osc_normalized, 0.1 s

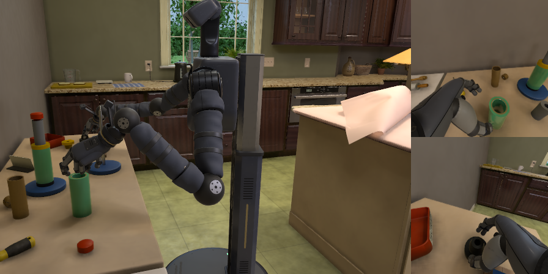R 731 -532 37, 48 5 -87, 26 -96 9, 53, tips 15 13 124, 24 81 125, 6 81 125, -10 40 66, -22 39 60. L 445 355 181, 28 -45 -85, -85 -52 0, 72, tips 15 -3 124, 24 -91 125, 6 -91 125, -10 -40 67, -21 -39 60. Base. Camera 109 1299 546, -4 -96 -27, -100 3 2

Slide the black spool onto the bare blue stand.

[0.009, -0.002, -0.013, 0.000, 0.000, 0.000, -0.11, 0.000, 0.000, 0.000, 0.000, 0.000, 0.000, 0.000, 0.000, 0.000, 0.000, 0.000, 0.000, 0.000, 0.000, 0.000, 0.014, -0.014, -0.012, 0.000, 0.000, 0.000, -0.50, 0.000, 0.000, 0.000, 0.000, 0.000, 0.000, 0.000, 0.000, 0.000, 0.000, 0.000, 0.000, 0.000, 0.000, 0.000, 0.000, 0.000, 0.000]
